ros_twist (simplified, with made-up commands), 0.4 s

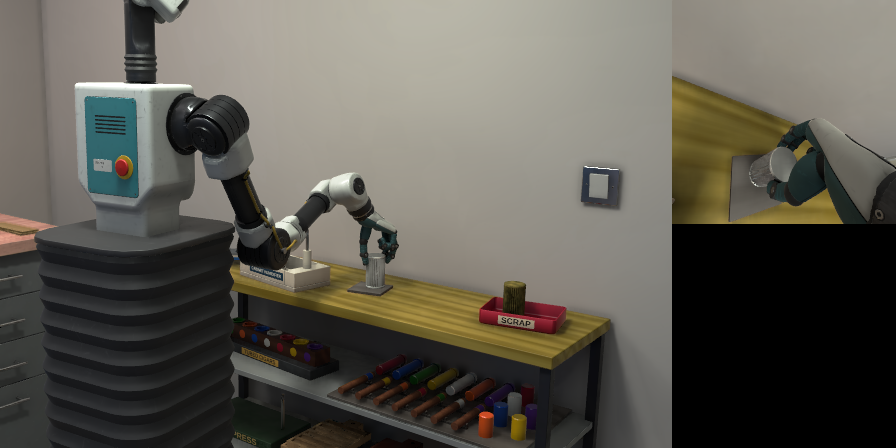R 574 -266 83, 0 0 -100, 88 -47 0, 46, tips 15 13 125, 24 74 126, 6 75 126, -10 40 66, -21 39 60. Base. Camera -1272 -1176 567, 86 48 -19, 49 -87 2

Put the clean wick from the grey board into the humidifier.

twist: {linear: {x: 0.000, y: -0.001, z: 0.117}, angular: {x: 0.00, y: 0.00, z: 0.00}}
gripper: {position: 0.028}
thumb: {thumb_x: 0.002, thumb_y: 0.031, thumb_z: -0.004}
index: {index_x: -0.002, index_y: -0.013, index_z: -0.003}
middle: {middle_x: 0.000, middle_y: -0.013, middle_z: -0.004}
ring: {ring_x: 0.000, ring_y: 0.000, ring_z: -0.012}
little: {little_x: 0.002, little_y: 0.002, little_z: -0.011}
cmd_vel: {linear: {x: 0.000, y: 0.000}, angular: {z: 0.000}}
